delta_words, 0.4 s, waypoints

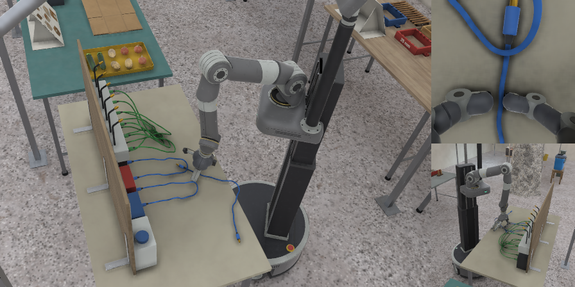R 61 1651 1325, -14 98 10, 33 -5 94, 10, tips 0 -23 156, 30 123 158, 0 10 160, -30 124 157. Base. Camera 2454, 7 73 68, 100 -9 0

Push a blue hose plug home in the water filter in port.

R down 1 away 1 tipaway 1 close 5t500500502i500502498m500494501r500499500 B500500500
